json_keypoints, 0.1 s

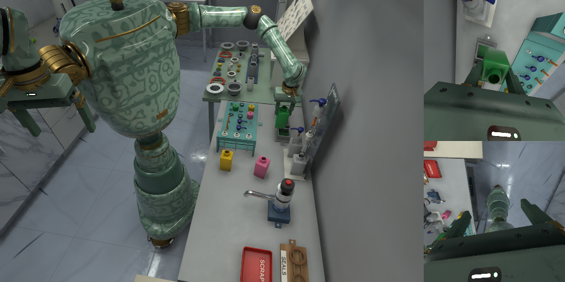R 279 -361 522, 0 1 -100, -72 -69 -1, 110. L 486 416 171, -1 0 -100, -84 -55 1, 50. Base. Camera 782 -453 880, -44 53 -72, 78 63 -1
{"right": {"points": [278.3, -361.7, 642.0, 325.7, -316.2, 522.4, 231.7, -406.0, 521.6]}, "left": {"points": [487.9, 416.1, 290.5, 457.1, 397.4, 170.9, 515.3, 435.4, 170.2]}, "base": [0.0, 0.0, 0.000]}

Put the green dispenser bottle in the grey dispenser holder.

{"right": {"points": [278.4, -361.6, 642.0, 325.6, -316.1, 522.3, 231.6, -405.9, 521.6]}, "left": {"points": [491.4, 442.8, 257.1, 463.0, 426.9, 137.2, 518.5, 459.8, 137.0]}}
